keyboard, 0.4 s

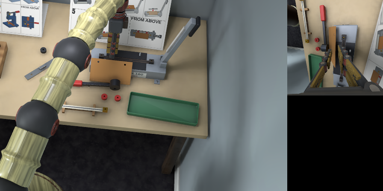R 44 1535 1074, -3 96 -29, 0 29 96, 20. Camera 1665, 10 86 49, 99 -11 0

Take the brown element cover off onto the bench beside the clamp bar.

> d14 f10 k5 e3 l1
